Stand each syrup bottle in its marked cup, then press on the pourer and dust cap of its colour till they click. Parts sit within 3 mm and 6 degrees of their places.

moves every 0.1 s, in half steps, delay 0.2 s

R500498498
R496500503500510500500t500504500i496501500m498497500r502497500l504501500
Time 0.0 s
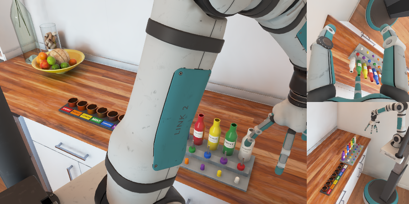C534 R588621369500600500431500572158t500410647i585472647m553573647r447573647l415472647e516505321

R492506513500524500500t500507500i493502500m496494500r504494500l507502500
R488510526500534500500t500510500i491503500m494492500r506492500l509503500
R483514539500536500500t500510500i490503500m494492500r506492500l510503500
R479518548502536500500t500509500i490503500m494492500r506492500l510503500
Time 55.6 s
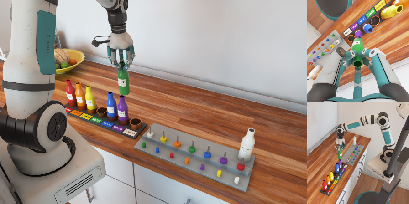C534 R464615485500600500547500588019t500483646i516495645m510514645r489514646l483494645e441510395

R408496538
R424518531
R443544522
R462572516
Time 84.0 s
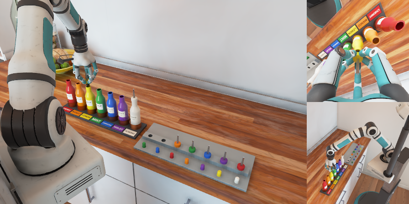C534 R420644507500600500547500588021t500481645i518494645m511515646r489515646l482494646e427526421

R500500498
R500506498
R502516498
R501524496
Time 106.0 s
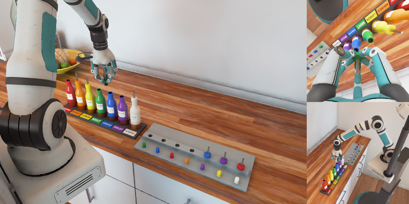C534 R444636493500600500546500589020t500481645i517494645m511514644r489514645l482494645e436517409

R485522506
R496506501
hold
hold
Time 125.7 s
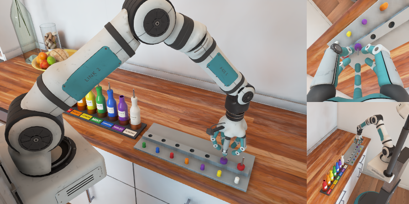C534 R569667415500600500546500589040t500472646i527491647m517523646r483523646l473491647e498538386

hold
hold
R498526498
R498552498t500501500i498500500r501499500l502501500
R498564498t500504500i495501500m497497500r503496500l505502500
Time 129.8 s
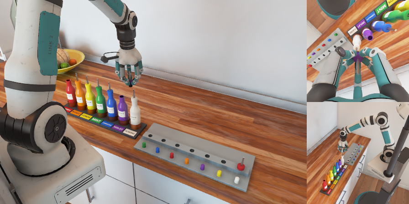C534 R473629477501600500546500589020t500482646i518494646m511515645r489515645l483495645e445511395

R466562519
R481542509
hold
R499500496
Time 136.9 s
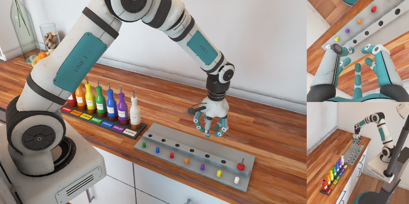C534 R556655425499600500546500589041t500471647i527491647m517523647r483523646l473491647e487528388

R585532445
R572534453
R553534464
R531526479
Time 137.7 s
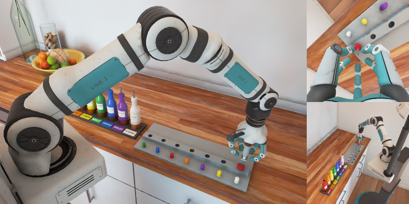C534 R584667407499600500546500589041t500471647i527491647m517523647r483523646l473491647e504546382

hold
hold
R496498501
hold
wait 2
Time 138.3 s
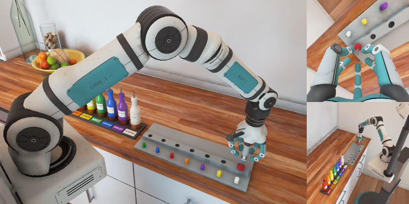C534 R584667408500600500546500589041t500471647i527491647m517523647r483523646l473491647e504545382

R498526498
R498554498t500502500i498501500m499498500r501499500l502501500
R498564498t500505500i495502500m497496500r503496500l505502500
R498558500t500509500i492503500m495493500r505493500l508503500
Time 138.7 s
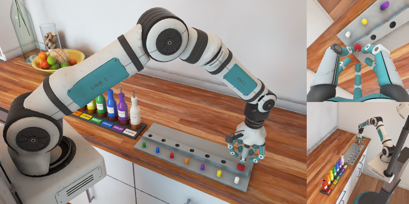C534 R583672407500600500546500589041t500471647i527491647m517523647r483523646l473491647e505547383

R498540498t500505500i495502500m497496500r506492500l505502500
R498522498t500505500i494502500m497495500r503496500l506502500
R498508498t500501499i498500499m499499499r501499499l502500499
Rt500509495i488504493m492490493r506491493l512504493
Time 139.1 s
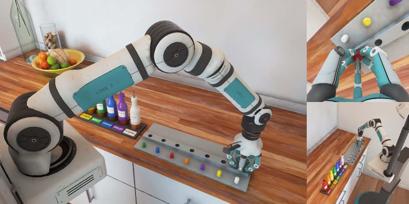C534 R584683408500600500546500589026t500479647i521494647m513518647r488517647l479493647e509554384

Rt500516491i478507486m486481486r513482486l522507486
Rt500521488i472509481m483476481r517477481l528509481
R498494500t500520488i472508481l527509481
R498472500
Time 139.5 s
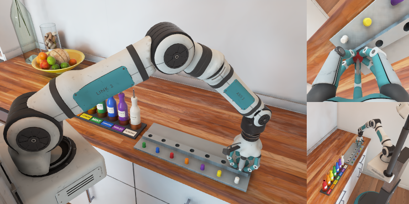C534 R583684408500600500546500589021t500481645i518495646m511515645r489515645l482494645e509555384

R496446501
R483426509
R466420517
R442430531
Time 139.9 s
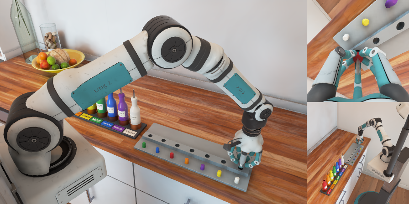C534 R583676408500600500546500589020t500481645i518495645m510515645r489515645l483495645e507551383

R423446543
R412458549
R410462551
R408464552
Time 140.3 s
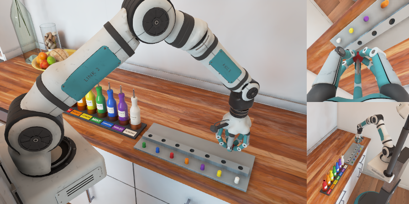C534 R567661417501600500546500589020t500481645i518495645m510515645r489515645l483495645e494534386

R410466549
R410466549
R410464549
R410464549
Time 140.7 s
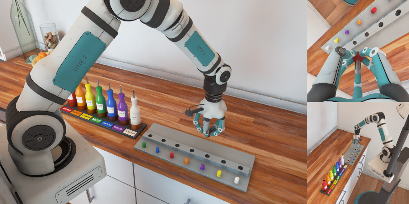C534 R550655428501600500546500589020t500481645i518495645m510515645r489515645l483495645e485526389

R410466551
R410466551
R410464549
R410464549
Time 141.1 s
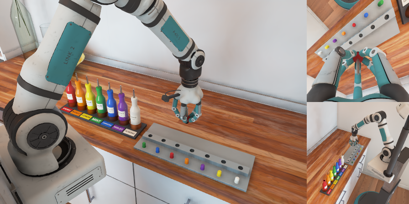C534 R530647440501600500546500589020t500481645i518495645m510515645r489515645l483495645e472518391

R410466549
R410466549m485477483r516479483
R412464549
R412464547
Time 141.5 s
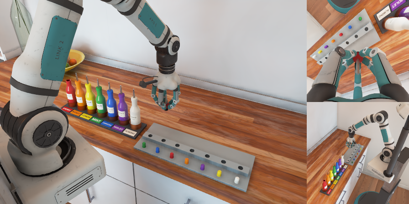C534 R510640451501600500546500589020t500481645i518495645m510515645r489515645l483495645e460513392

R410466547
R410466549
R412468549
R410472549
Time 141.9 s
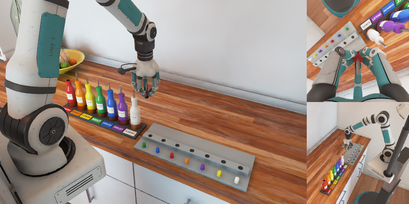C534 R490633463501600500546500589020t500481645i518495645m511515645r489515645l483495645e450510391

R408478552
R406486552
R406492552
R406494550
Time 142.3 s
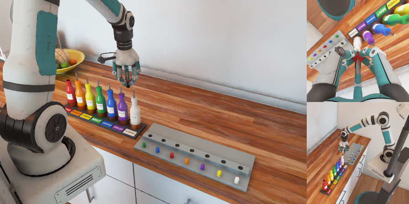C534 R470627475501600500546500589020t500481645i518495645m511515645r489515645l483495645e444509393

R408496550
R408496552
R406496552
R406494552
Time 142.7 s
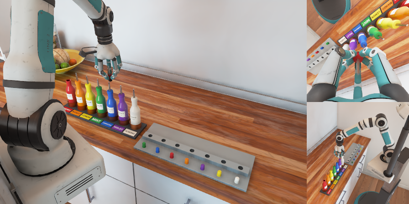C534 R450627487501600500546500589020t500481645i518495645m511515645r489515645l483495645e438512399

R406494550
R406496550
R406496552
R406496552t500520487i472508480m486477482l526510482
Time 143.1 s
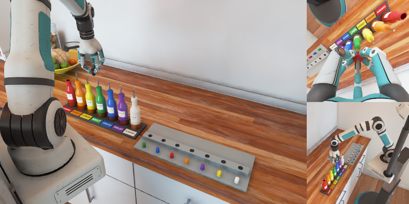C534 R429626500501600500546500589020t500481645i518495645m511515645r489515645l483495645e432516408

R406498550
R410510549
R414526547
R425550539
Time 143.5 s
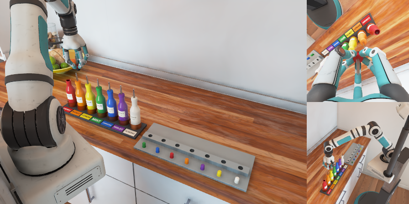C534 R408626512500600500546500589020t500482645i518495645m511515645r490515645l483495645e424524417

R440568533
R461566522
R475552512
R488528502
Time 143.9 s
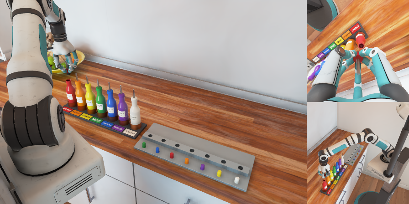C534 R393638521500600499546500589020t500482645i518495645m511515645r490515645l483495645e416536428

hold
R501498496
hold
hold
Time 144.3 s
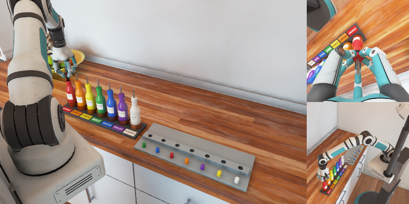C534 R391644523500600500546500589020t500482645i518495645m511515645r490515645l483495645e414541431

hold
Ri472509480m485477482r515479484l526508482
R501496494
hold
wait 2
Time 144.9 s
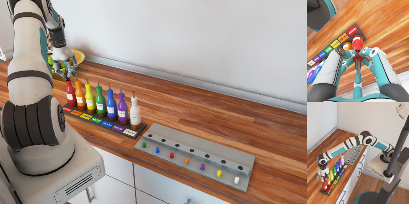C534 R391644523500600500546500589020t500482645i518495645m511515645r490515645l483495645e414541431

R501502496
R501508496
R499516496
R499524496
R499530496
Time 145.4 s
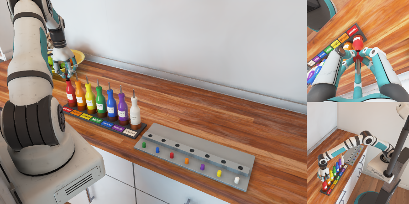C534 R391645522500600500546500589020t500482645i518495645m511515645r489515645l483495645e414541431

R499528496
R501528496
R501538496
R501538496t500519488i473508481m484477481r516477481l527508481
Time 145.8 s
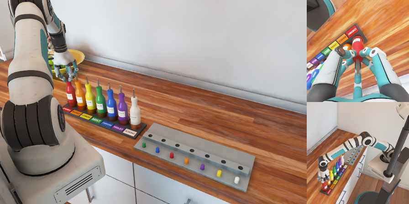C534 R391650522500600500546500589020t500482645i518495645m511515645r489515645l483495645e414543432

R501534496
R501520496
R501506496
R501490496
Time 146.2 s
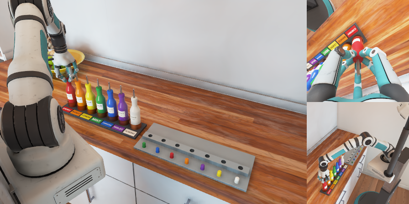C534 R391650522500600501546499589020t500482645i518495645m510515645r489515645l483495645e413544433

R501476494
R501474494
R501482494
R501490496
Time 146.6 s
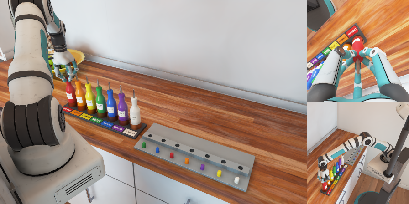C534 R391649522500600500546500589020t500482645i518495645m510515645r489514645l483494645e414542432

hold
hold
hold
R499498496
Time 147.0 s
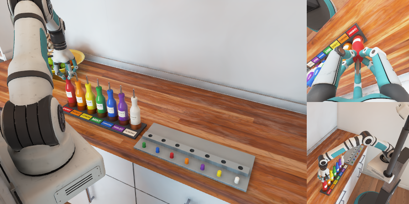C534 R391647522500600500546500589020t500482645i518495645m510515645r489514645l483494645e414541431

R499508496
R499520496t500515492i479506487m488482487r513483487l521507487
R502518498t500505497i492502496m496494496r505494496l508503496
R502506498t500499500i500501500m500501500r499500500l500500499
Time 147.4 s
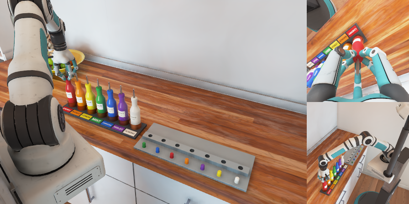C534 R391648522500600500546500589020t500482645i518495645m510515645r489514645l483494645e414542432

Ri501500500l499500500
Rm500500499r500500499
Rt500499500r500500499
Rt500497500i502499500m502502500r499502500l498499500
Rt500493500i506498500m504505501r496505501l493498500
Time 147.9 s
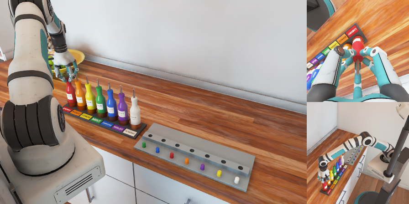C534 R391650522500600500546500589025t500479645i520494646m512517645r488516645l481494646e414543432

R499496496i508497500m505506501r496507501l491497500
R501474496t500496501i505497501r497505501l494498501
R503448493t500498501m502502501
R508424489
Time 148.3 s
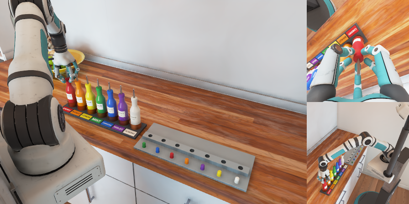C534 R391650522500600500546500589037t500473645i526492646m515522646r485521646l474492646e414543432

R517412481t500500501i499500500
R536424469t500504500i496502500m498497500r502497500l504501500
R554450454i495502500m497496500l505501500
R570478441t500502499i498501499m499498499r501499500l502501499
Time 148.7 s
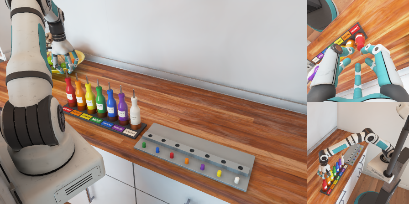C534 R394634520500600501546500589040t500472647i527491647m517523647r484522646l473491647e416535427

R581498434t500508497i489503495m493491495r506492496l511504495
R585506429t500501500i499500500m499499500r501499500l501501500
R585508429t500504499i493502498m496494498r504495498l507502498
R585512429t500508496i489504494m493490494r507490494l511503494
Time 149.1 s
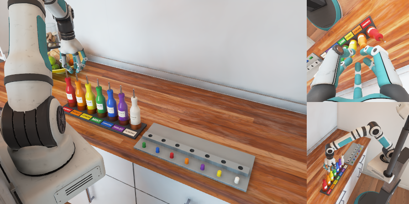C534 R410630507500600500546500589026t500479645i520494644m512517644r488517645l480494644e423523417

R585514429t500498502i503499502m502502502r498502502l497499502
R585518429t500495502
R585524429
R581532432
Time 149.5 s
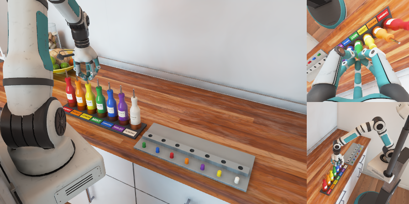C534 R429633491500600501546500589019t500481645i516495644m510513644r490514644l484495644e430515407

R579536434
R577542434
R576548436
R576552436
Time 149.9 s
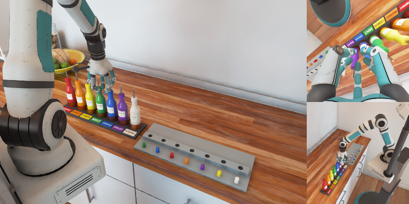C534 R447641477500600500546500589031t500476646i522493647m514519647r486519647l478493647e436512400

R574554437
R574554439
R574554439
R572556439
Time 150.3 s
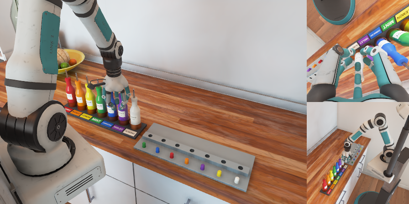C534 R463653463499600500546500589031t500476646i522493647m514519647r486519647l478493647e443512400

R572556439
R570558441
R566560442
R554554454
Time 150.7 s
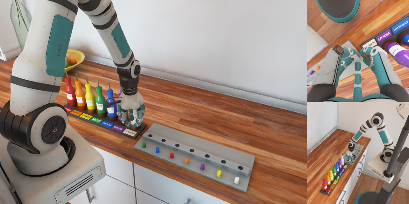C534 R479666450499600500546500589031t500476646i522493647m514519647r486519647l478493647e453516402

R536546469
R518526483
hold
R499498496
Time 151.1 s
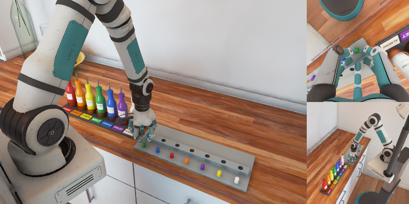C534 R489678442499600500546500589031t500476646i522493647m514519647r486519647l478493647e464522406

hold
R502500498
R502512498
R500526498t500501501i498501500m499498500r501499500l502500500
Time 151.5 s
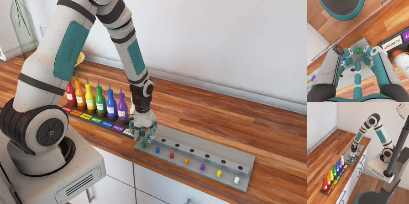C534 R489678441500600500546500589031t500476646i522493647m514519647r486519647l478493647e465523406

R500532498t500504501i495502500m497496500r503496500l505502500
R499532496t500508500i492503500m495493500r505493500l508503500
R499526496t500510500i490503500m495493500r507491500l510503500
R500518498t500506499i494502499r504495499l506502499
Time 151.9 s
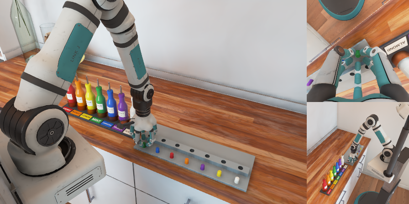C534 R490684442500600500546500589026t500478647i520494647m512516647r487517647l480494647e467526409

R500510498t500506499i495502499m496495499r504495499l506502499
Rt500505497i492503495m494493495r505493495l508503495
Rt500512493i483505489m489485488r510485489l517506489
Rt500516489i476507483m486479482r514479483l523508483
